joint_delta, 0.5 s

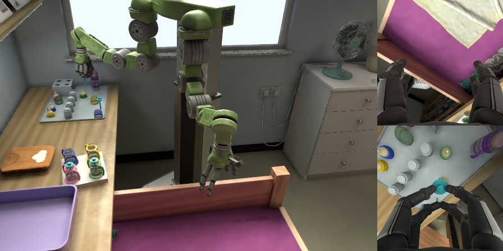R joints 66 -6 76 42 120 148 -143, 261 -610 194, 0 -1 -100, -96 -29 1, 17, tips 19 -15 147, 18 18 147, -18 6 143, -18 -7 143. L joints 65 -17 81 52 114 154 -123, 253 568 194, 0 0 -100, 99 13 0, 126, tips 18 74 147, 18 -74 147, -18 -74 147, -18 74 147. Torso joints 725. Base. Camera 889 1141 977, -54 -64 -54, -78 63 3

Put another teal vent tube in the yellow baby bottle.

R336486533505448566609485t500510496i500485493m500496499r500504498 L500501500499500500500500 B500500500
